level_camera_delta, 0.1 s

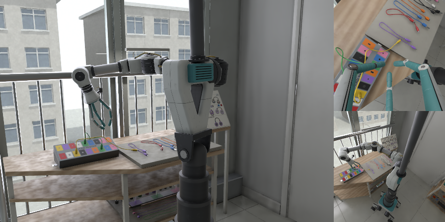R -330 343 1442, 33 93 19, 55 -3 -84, 27, tips 0 -19 199, 17 10 200, -17 10 200. Base. Camera 533, 0 18 98, 100 1 0

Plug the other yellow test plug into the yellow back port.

R549516533493492478501t500499500i500500500m500500500 B500500500
